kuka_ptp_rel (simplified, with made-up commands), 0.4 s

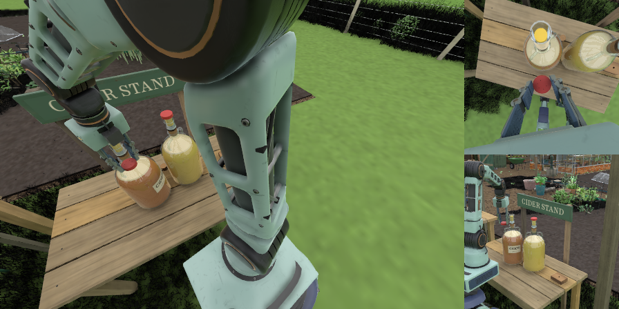R joints -17 5 8 112 -2 54 3, 431 179 380, 16 6 -99, 39 -92 1, 43. Torso joints 272. Base. Camera -18 90 783, 52 -37 -77, -58 -81 0

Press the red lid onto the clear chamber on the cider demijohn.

PTP_REL {A1 0.71, A2 5.41, A3 -0.54, A4 -18.48, A5 -0.28, A6 13.11, A7 -1.68}
GRIP(34.5)
